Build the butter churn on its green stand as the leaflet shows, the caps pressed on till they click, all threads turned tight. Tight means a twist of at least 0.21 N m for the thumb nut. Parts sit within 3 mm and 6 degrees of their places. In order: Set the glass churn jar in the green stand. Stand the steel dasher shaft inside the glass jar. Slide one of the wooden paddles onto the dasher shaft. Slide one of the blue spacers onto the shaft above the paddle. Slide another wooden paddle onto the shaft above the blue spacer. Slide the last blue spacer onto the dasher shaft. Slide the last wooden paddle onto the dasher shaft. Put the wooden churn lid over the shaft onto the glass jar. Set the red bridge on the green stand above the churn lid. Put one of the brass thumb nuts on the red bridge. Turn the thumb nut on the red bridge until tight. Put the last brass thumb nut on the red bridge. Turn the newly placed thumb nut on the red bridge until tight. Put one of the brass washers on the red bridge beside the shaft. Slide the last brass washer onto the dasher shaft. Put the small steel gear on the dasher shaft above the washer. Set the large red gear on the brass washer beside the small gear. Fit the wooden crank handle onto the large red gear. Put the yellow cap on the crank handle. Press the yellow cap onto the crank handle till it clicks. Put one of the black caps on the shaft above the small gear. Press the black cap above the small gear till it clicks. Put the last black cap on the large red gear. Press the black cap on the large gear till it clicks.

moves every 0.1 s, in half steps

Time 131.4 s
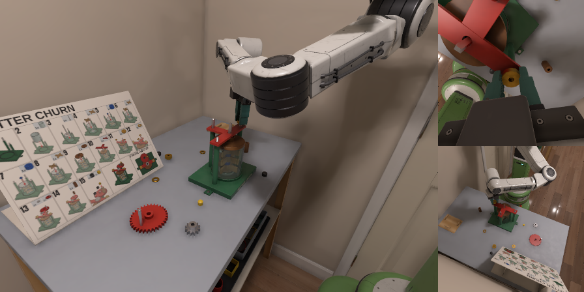C527 R525569435500600500469500595027e530518353

R500502498500544500500
R500502498500586500500
R500502500500602500500e486462499
R500502500500604500500
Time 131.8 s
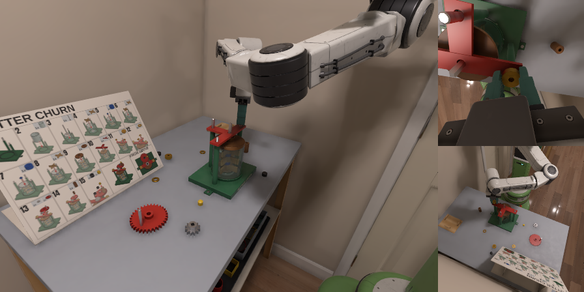C527 R525569435500600500526500597027e528514352

R500502500500606500500
R500502500500606500500e489466502
R500502500500606500500
R500502500500606500500
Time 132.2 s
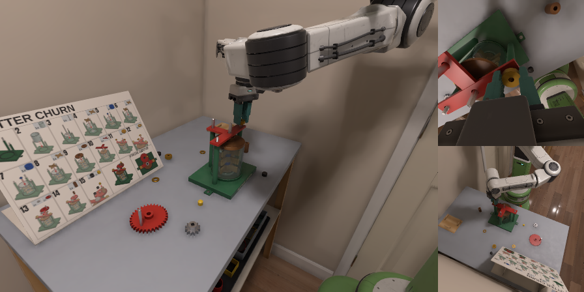C527 R525569435500600500586500551027e526506352

R502502500500604500500e491470504
R502502500500604500500
R502502498500604500500
R502502498500606500500e498490502
